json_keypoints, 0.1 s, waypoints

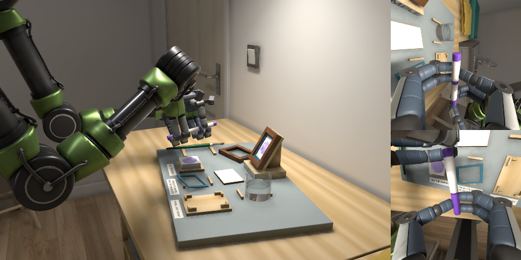R 494 92 995, 9 25 -96, 24 -95 -22, 5, tips 0 -11 127, 12 11 130, -12 12 130. L 578 98 1012, 25 -87 -42, -5 -44 90, 4, tips 0 11 127, 12 -11 130, -12 -10 130. Base. Camera 384 -812 1310, 17 94 -30, 98 -18 -2
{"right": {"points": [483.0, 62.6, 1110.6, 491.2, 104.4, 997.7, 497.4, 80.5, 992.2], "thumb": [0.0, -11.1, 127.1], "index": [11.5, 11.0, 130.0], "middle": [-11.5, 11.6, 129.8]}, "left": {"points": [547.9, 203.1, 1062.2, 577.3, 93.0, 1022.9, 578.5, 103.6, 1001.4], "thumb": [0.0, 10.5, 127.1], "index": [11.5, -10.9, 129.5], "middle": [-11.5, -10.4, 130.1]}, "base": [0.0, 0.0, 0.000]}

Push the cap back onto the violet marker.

{"right": {"points": [493.2, 65.1, 1112.5, 501.3, 104.3, 999.0, 505.9, 85.4, 994.5], "thumb": [0.0, 6.1, 115.8], "index": [11.5, -5.8, 119.1], "middle": [-11.5, -4.4, 120.0]}, "left": {"points": [538.1, 200.5, 1060.9, 567.5, 91.2, 1019.8, 568.5, 100.1, 1001.9], "thumb": [0.0, -7.3, 114.1], "index": [11.5, 6.0, 118.3], "middle": [-11.5, 5.4, 119.5]}}
